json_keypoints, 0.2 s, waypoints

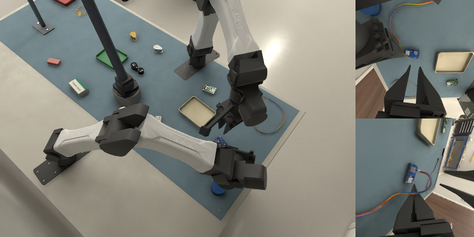R 396 98 26, -24 76 -61, -40 49 77, 0. L 358 108 82, 1 7 -100, -99 16 0, 20. Camera 570 -270 823, -39 35 -85, 68 73 -1
{"right": {"points": [425.4, 7.6, 98.7, 400.4, 93.5, 18.1, 392.4, 103.4, 33.5]}, "left": {"points": [357.1, 100.4, 201.9, 338.2, 111.5, 82.2, 378.1, 105.1, 82.1]}}

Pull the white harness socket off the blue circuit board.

{"right": {"points": [418.8, 3.3, 95.2, 393.8, 89.1, 14.4, 385.7, 99.2, 30.3]}, "left": {"points": [356.6, 99.5, 190.9, 337.7, 110.6, 71.2, 377.6, 104.1, 71.1]}}
